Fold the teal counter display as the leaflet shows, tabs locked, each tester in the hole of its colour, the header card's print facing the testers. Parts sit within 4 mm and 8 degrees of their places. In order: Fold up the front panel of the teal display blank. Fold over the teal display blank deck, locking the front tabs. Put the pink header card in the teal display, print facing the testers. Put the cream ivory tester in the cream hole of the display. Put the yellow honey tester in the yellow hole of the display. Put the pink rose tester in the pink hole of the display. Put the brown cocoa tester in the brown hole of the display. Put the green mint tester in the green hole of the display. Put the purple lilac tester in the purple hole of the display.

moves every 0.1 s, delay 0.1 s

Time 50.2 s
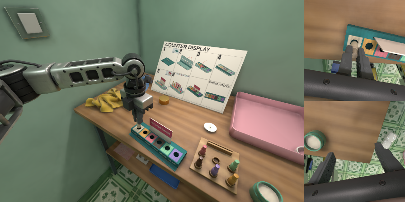C537 R602572268499600500598501482076e628532203 L487586332500600500575500434010e417535313

L500505500
L500506500
L500506500
L500505500
L500505500
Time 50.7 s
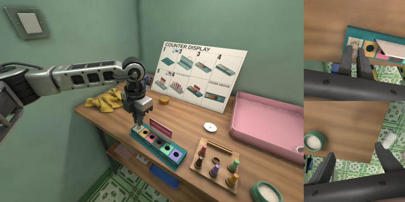C537 R602572268499600500598501482076e628532203 L487588332500600500575500434010e417536313

L500506500
L500506500
L500505500
L500505500
hold
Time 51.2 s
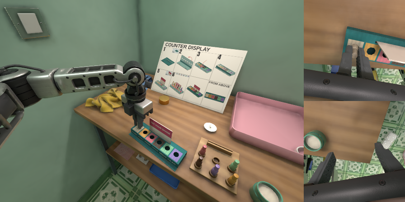C537 R602572268499600500598501482076e628532203 L487591332500600500575500434010e417538313

L500501500
hold
hold
L500500500500500500510
L500500500500500500509
hold
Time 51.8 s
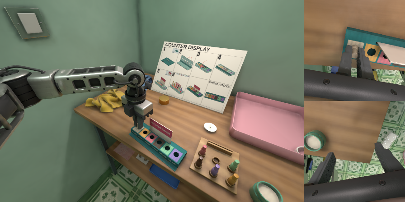C537 R602572268499600500598501482076e628532203 L487592332500600500575500434021e417538312

hold
L500494500
L500485500
L507479494
L518478482
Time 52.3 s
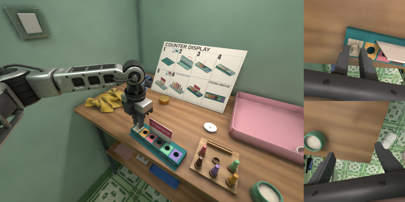C537 R602572268499600500598501482076e628532203 L487589332500600500575500434019e417537313

L529482472
L535492465
L538499463
L538500463
L539500463
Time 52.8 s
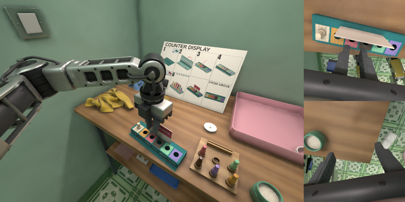C537 R602572268499600500598501482076e628532203 L503582317500600500575500434019e431534317

L540500464500499500500
L542501467500498500503
L545500472500496500500e549494497
L548500476500495500500
L549500477500495499500
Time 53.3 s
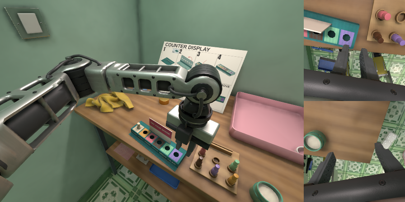C537 R602572268499600500598501482076e628532203 L526582298499600500578501437022e457532318

L548500477500495499504
L547501478500494499500
L540503481500495499500
L528506487
L515507494500499499500
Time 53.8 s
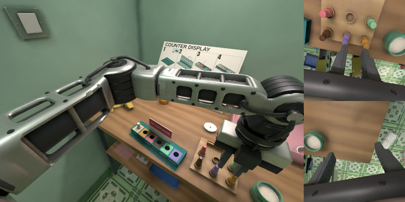C537 R602572268499600500598501482076e628532203 L552583286499600500584501445026e484531310

L506503498
L501500500
hold
hold
hold
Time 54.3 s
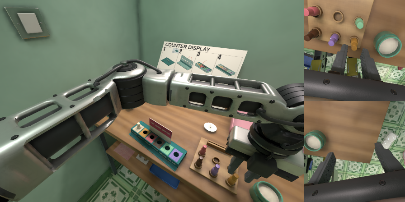C537 R602572268499600500598501482076e628532203 L556584284500600500584500446026e487532307

L500505500
L500511500500500500496
L500514501
L500513500500500500496
L500509500
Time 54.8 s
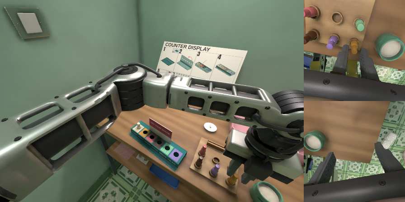C537 R602572268499600500598501482076e628532203 L556588285500600500584500446022e487534308

L500504500
hold
L500501500
L500501500500500500482
L500500500
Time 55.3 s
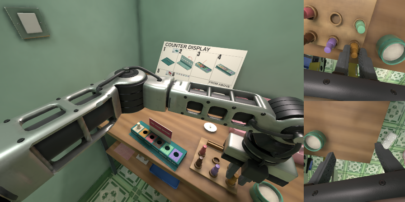C537 R602572268499600500598501482076e628532203 L556591284500600500584500446018e487535308

hold
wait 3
L500491500
L499481501
L493469503
L486463506500501501500
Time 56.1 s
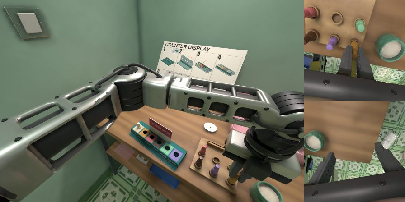C537 R602572268499600500598501482076e628532203 L555587285500600500584500446010e487533308

L473472513500503501500
L461486519500505500500
L455495522499505500500
L454498522499505501500
L454500522500505501500
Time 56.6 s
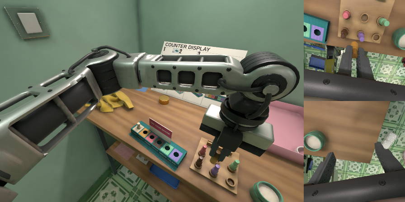C537 R602572268499600500598501482076e628532202 L539574293501600500581500441010e471528315

L454501523500505501500
L456501526500504501500
L459501529
L462500532500501500500
L463500535
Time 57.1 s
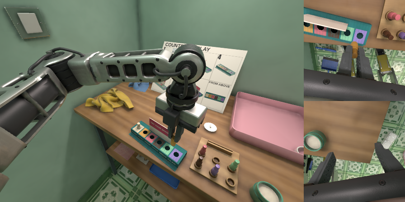C537 R602572268499600500598501482076e628532203 L514574306500600500576500435010e444530319

L464502535
L467505533
L475513526
L483521517
L491522509
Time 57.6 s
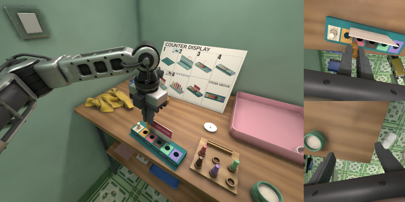C537 R602572268499600500598501482076e628532203 L496577324500600500576500435010e425533315

L497519503
L500511501
hold
L500500500
hold
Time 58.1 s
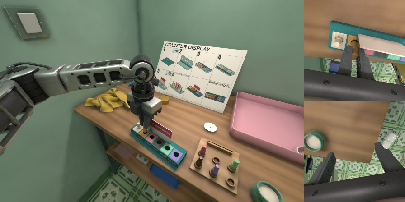C537 R602572268499600500598501482076e628532203 L494585327500600500576500435010e423537315

hold
L500502499
L500504499
L500504500
L500504500
L500505500
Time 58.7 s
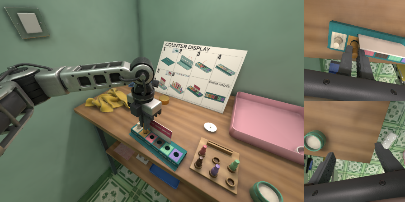C537 R602572268499600500598501482076e628532203 L493587326500600500576500435010e423537315

L500506500
L500506500
L500505500
L500505500
L500506500
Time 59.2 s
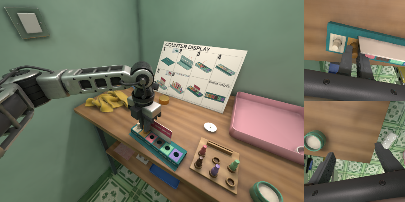C537 R602572268499600500598501482076e628532203 L493590326500600500576500435010e422539314

L500506500
L500505500
L500503500
hold
hold
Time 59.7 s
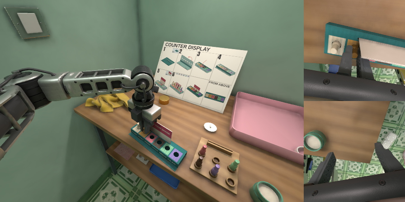C537 R602572268499600500598501482076e628532203 L493592326500600500576500435010e422540314

L500500500500500500510
L500500500500500500509
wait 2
L501498500
L501491500
L500481500
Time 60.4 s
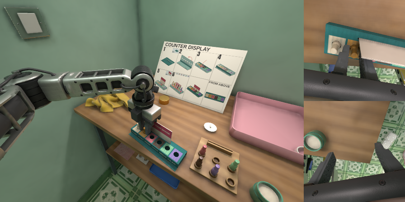C537 R602572268499600500598501482076e628532203 L494592326500600500576500435020e422540314

L500468499
L504459498
L519467492500498500500
L535481486500497500503
L543492483500496501500
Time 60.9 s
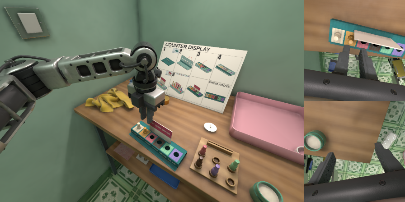C537 R602572268499600500598501482076e628532203 L497576325500600500577500436019e427533316

L546497481500496500500
L547500480500496500500e546493503
L547501480500496500503
L547501481500496499500
L546502481500497499500
